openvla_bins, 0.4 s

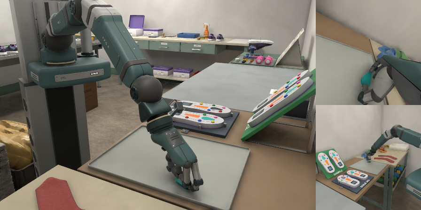R 60 186 616, 8 92 38, 51 29 -81, 26, tips 16 19 106, 16 76 108, 6 44 71. Camera 388, 0 -94 -34

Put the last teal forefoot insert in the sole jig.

128 124 126 128 128 128 29 128 128 128 128 128 128 128 128 125
